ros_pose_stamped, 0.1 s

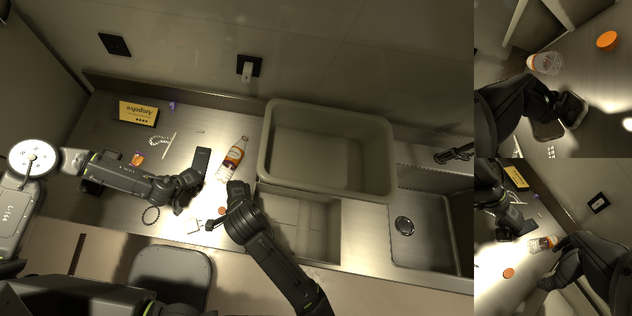R 399 -274 991, -1 0 -100, 97 25 0, 40, tips 13 3 104, 13 75 105, 5 37 62, -9 33 56, -18 32 50. L 461 -120 833, 14 13 -98, -70 71 0, 5, tips 13 -25 104, 14 -50 106, 5 -37 58, -8 -35 51, -18 -34 46. Base. Camera 249 -282 1666, 38 2 -92, 16 -99 5
right_pose: {position: {x: 0.3989, y: -0.2743, z: 0.9907}, orientation: {x: -0.612, y: -0.791, z: 0.001, w: 0.003}}
right_gripper: {position: 0.0401}
right_thumb: {thumb_x: 0.0128, thumb_y: 0.0034, thumb_z: 0.1043}
right_index: {index_x: 0.0128, index_y: 0.0753, index_z: 0.1054}
right_middle: {middle_x: 0.0053, middle_y: 0.0369, middle_z: 0.0623}
right_ring: {ring_x: -0.0085, ring_y: 0.0334, ring_z: 0.0558}
right_little: {little_x: -0.0181, little_y: 0.0323, little_z: 0.0498}
left_pose: {position: {x: 0.4611, y: -0.1199, z: 0.8334}, orientation: {x: -0.376, y: 0.922, z: 0.037, w: 0.089}}
left_gripper: {position: 0.0051}
left_thumb: {thumb_x: 0.0129, thumb_y: -0.0253, thumb_z: 0.1041}
left_index: {index_x: 0.0137, index_y: -0.0496, index_z: 0.1056}
left_middle: {middle_x: 0.0053, middle_y: -0.0365, middle_z: 0.0579}
left_ring: {ring_x: -0.0083, ring_y: -0.0347, ring_z: 0.0512}
left_little: {little_x: -0.0183, little_y: -0.0338, little_z: 0.0464}
base: {forward: 0.0000, left: 0.0000, turn_left: 0.000}

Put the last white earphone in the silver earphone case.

right_gripper: {position: 0.0403}
right_thumb: {thumb_x: 0.0127, thumb_y: 0.0033, thumb_z: 0.1050}
right_index: {index_x: 0.0125, index_y: 0.0749, index_z: 0.1055}
right_middle: {middle_x: 0.0053, middle_y: 0.0369, middle_z: 0.0618}
right_ring: {ring_x: -0.0086, ring_y: 0.0333, ring_z: 0.0559}
right_little: {little_x: -0.0178, little_y: 0.0323, little_z: 0.0498}
left_pose: {position: {x: 0.4616, y: -0.1202, z: 0.8300}, orientation: {x: -0.375, y: 0.922, z: 0.036, w: 0.089}}
left_gripper: {position: 0.0000}
left_thumb: {thumb_x: 0.0149, thumb_y: -0.0303, thumb_z: 0.1032}
left_index: {index_x: 0.0137, index_y: -0.0456, index_z: 0.1046}
left_middle: {middle_x: 0.0052, middle_y: -0.0364, middle_z: 0.0578}
left_ring: {ring_x: -0.0083, ring_y: -0.0343, ring_z: 0.0514}
left_little: {little_x: -0.0180, little_y: -0.0333, little_z: 0.0467}
base: {forward: 0.0001, left: 0.0000, turn_left: 0.000}
